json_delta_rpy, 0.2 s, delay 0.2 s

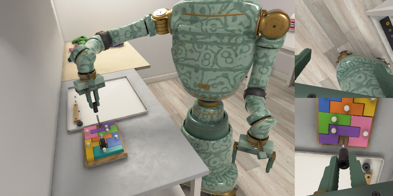R 523 -374 920, 0 0 -100, 90 -44 0, 18. L 401 254 710, 0 0 -100, 0 -100 0, 110. Base. Camera 1073 196 1373, -75 -42 -51, -45 89 -7

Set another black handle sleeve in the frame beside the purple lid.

{"right": {"position": {"x": -0.6, "y": 0.4, "z": -3.8}, "rotation": {"roll": 0.0, "pitch": 0.0, "yaw": 0.2}, "grip": 0.00}}
